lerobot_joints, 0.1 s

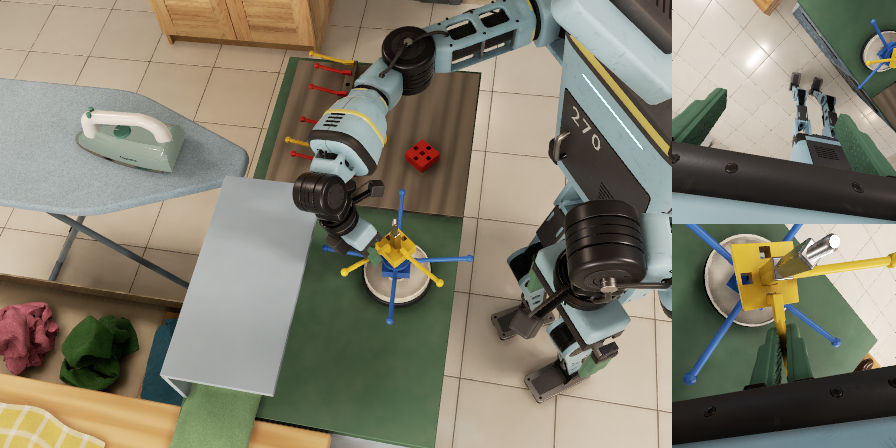R joints 97 9 -95 51 116 -88 16, 524 -38 172, -30 26 -92, -36 86 36, 7. L joints -12 145 39 83 140 -99 27, 401 312 519, 0 0 -100, 0 -100 0, 110. Torso joints 515. Base. Camera 698 519 1323, -10 -49 -87, -93 37 -10
{"right_j1.pos": 97.0, "right_j2.pos": 9.1, "right_j3.pos": -95.2, "right_j4.pos": 51.2, "right_j5.pos": 115.9, "right_j6.pos": -88.3, "right_j7.pos": 16.1, "right_grip.pos": 7, "left_j1.pos": -11.8, "left_j2.pos": 144.7, "left_j3.pos": 38.8, "left_j4.pos": 83.3, "left_j5.pos": 139.8, "left_j6.pos": -99.4, "left_j7.pos": 26.5, "left_grip.pos": 100, "t1.pos": 514.8, "forward.pos": 0.0, "left.pos": 0.0, "turn_left.pos": 0.0}

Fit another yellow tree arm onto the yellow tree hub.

{"right_j1.pos": 96.0, "right_j2.pos": 8.6, "right_j3.pos": -95.2, "right_j4.pos": 50.3, "right_j5.pos": 115.3, "right_j6.pos": -87.6, "right_j7.pos": 15.6, "right_grip.pos": 0, "left_j1.pos": -11.9, "left_j2.pos": 144.7, "left_j3.pos": 38.7, "left_j4.pos": 83.2, "left_j5.pos": 139.8, "left_j6.pos": -99.4, "left_j7.pos": 26.4, "left_grip.pos": 100, "t1.pos": 514.8, "forward.pos": 0.0, "left.pos": 0.1, "turn_left.pos": 0.0}
